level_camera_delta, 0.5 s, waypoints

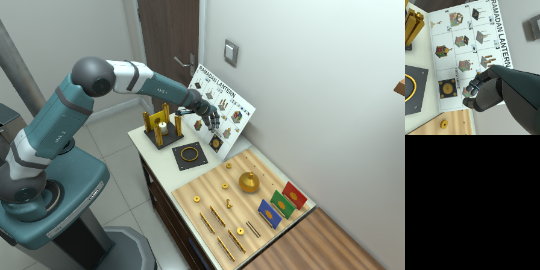R 71 767 756, 31 93 -22, 40 8 91, 15, tips 16 32 124, 24 62 125, 6 62 125. Base. Camera 943, 2 73 68, 100 -3 0

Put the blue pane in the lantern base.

R560524463512524501500t500500500i500501500m500500500 B500500499
